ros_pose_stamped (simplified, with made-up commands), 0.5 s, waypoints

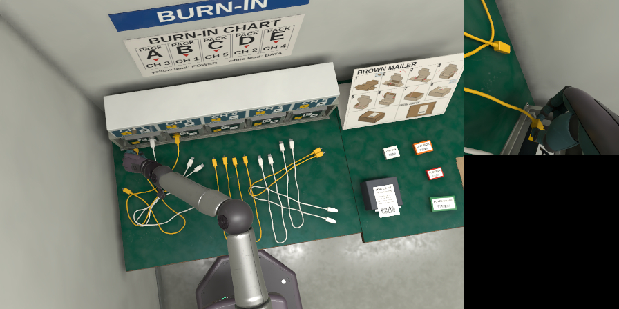R 706 337 76, 67 -1 -75, 1 100 0, 4, tips 15 33 124, 16 60 125, 7 45 64, -10 43 57, -22 42 52. Base. Camera 363 34 1581, 18 -4 -98, -17 -99 0
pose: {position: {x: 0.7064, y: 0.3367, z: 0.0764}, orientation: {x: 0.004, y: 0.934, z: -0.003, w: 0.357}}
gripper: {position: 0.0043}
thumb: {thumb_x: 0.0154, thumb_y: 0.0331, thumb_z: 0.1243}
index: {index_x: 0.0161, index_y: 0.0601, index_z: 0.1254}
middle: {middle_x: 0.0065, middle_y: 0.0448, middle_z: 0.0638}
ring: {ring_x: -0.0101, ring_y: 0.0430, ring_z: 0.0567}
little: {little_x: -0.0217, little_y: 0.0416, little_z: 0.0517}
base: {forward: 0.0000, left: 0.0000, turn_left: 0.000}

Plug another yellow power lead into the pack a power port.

pose: {position: {x: 0.7065, y: 0.3359, z: 0.0757}, orientation: {x: 0.001, y: 0.933, z: -0.002, w: 0.359}}
gripper: {position: 0.0000}
thumb: {thumb_x: 0.0163, thumb_y: 0.0393, thumb_z: 0.1228}
index: {index_x: 0.0162, index_y: 0.0540, index_z: 0.1233}
middle: {middle_x: 0.0065, middle_y: 0.0449, middle_z: 0.0641}
ring: {ring_x: -0.0106, ring_y: 0.0422, ring_z: 0.0571}
little: {little_x: -0.0216, little_y: 0.0417, little_z: 0.0516}
base: {forward: -0.0005, left: -0.0003, turn_left: 0.000}
